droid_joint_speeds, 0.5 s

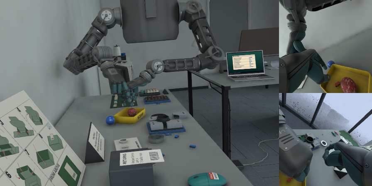R joints 13 41 -26 114 39 -66 9, 503 -203 131, 0 0 -100, 88 47 0, 0, tips 33 78 94, 29 109 121, 5 40 64, -10 38 59. L joints 35 15 -72 96 28 -39 12, 423 -169 85, 14 -26 -96, -43 85 -29, 9, tips 15 -30 124, 15 -64 125, 7 -44 74, -10 -41 66. Torso joints 434. Base. Camera 1639 -156 391, -98 4 -21, 5 100 -8

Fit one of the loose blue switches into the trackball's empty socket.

[0.00, 0.00, 0.00, 0.00, 0.00, 0.00, 0.00, 1.00, 0.000, 0.000, 0.000, 0.000, 0.000, 0.000, 0.000, 0.000, 0.000, 0.000, 0.000, 0.000, 0.00, 0.00, 0.00, 0.00, 0.00, 0.00, 0.00, 0.91, 0.000, 0.000, 0.000, 0.000, 0.000, 0.000, 0.000, 0.000, 0.000, 0.000, 0.000, 0.000, 0.000, 0.000, 0.000, 0.153]
